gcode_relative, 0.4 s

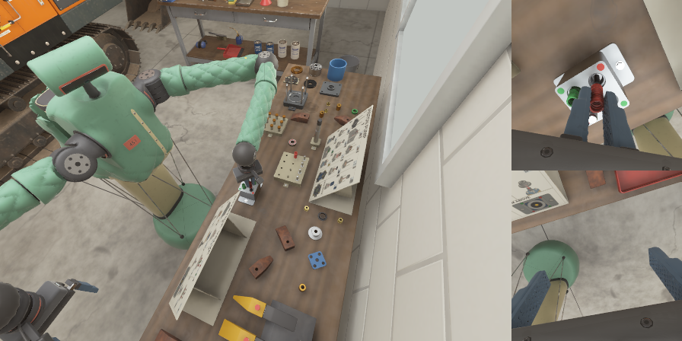R 506 -579 359, 0 0 -100, 0 -100 0, 110. L 666 37 124, 0 0 -100, -67 -74 0, 15. Base. Camera 968 -386 984, -30 48 -83, 90 42 -8

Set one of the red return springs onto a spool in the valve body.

T1 G91 G1 X-0.1 Y-0.4 Z-0.2
T2 G91 G1 X2.1 Y-2.4 Z-10.2 A0.0 B0.0 C0.0 S9.8
